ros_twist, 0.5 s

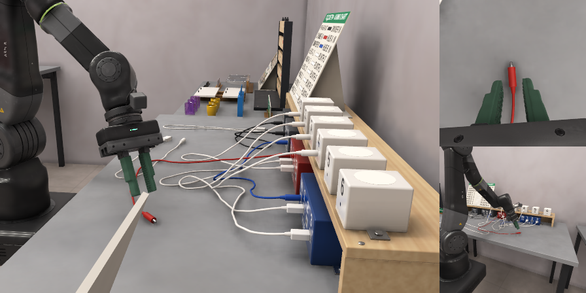R 437 -212 60, 31 -33 -89, -73 -69 0, 23. Base. Camera 642 -938 362, -8 96 -28, 100 9 1

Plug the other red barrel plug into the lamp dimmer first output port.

twist: {linear: {x: 0.020, y: -0.018, z: -0.080}, angular: {x: 0.00, y: 0.00, z: 0.00}}
gripper: {position: 0.023}
cmd_vel: {linear: {x: 0.000, y: 0.000}, angular: {z: 0.000}}
